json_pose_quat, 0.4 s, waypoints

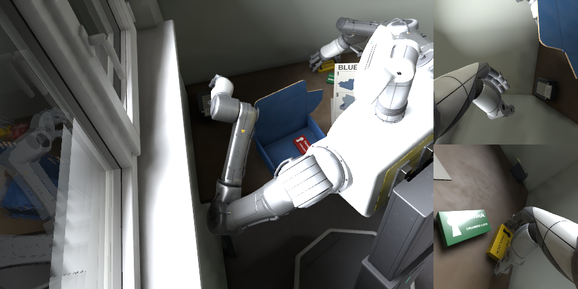R 687 -464 819, 24 -9 -97, 43 90 3, 102, tips 9 -8 133, 25 110 136, 6 110 135, -12 111 131. L 634 149 1169, 65 20 -73, -45 88 -17, 40, tips 14 -23 134, 25 -79 135, 6 -79 136, -11 -79 131. Base. Camera -294 604 2373, 52 -23 -82, -59 -79 -15
{"right": {"position": [0.687, -0.464, 0.819], "rotation": [0.130, 0.223, 0.966, -0.015], "gripper": 0.102, "thumb": [0.009, -0.008, 0.133], "index": [0.025, 0.110, 0.136], "middle": [0.006, 0.110, 0.135], "ring": [-0.012, 0.111, 0.131]}, "left": {"position": [0.634, 0.149, 1.169], "rotation": [0.367, -0.247, 0.897, 0.009], "gripper": 0.040, "thumb": [0.014, -0.023, 0.134], "index": [0.025, -0.079, 0.135], "middle": [0.006, -0.079, 0.136], "ring": [-0.011, -0.079, 0.131]}, "base": [0.000, 0.000, 0.000]}

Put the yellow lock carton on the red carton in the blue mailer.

{"right": {"position": [0.686, -0.463, 0.821], "index": [0.025, 0.109, 0.136]}, "left": {"position": [0.634, 0.150, 1.170], "middle": [0.007, -0.078, 0.136]}}
